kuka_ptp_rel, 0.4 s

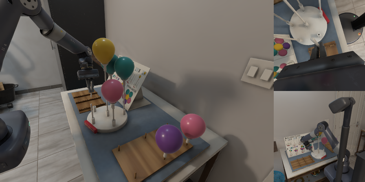R joints -32 48 77 -23 74 133, 480 169 987, -4 -46 -89, -100 2 4, 6. Torso joints 578. Base. Camera 321 -548 1340, 50 74 -45, 84 -54 5

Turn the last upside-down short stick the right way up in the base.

PTP_REL {A1 -1.00, A2 3.22, A3 0.23, A4 -10.12, A5 6.71, A6 5.85}
GRIP(0.4)
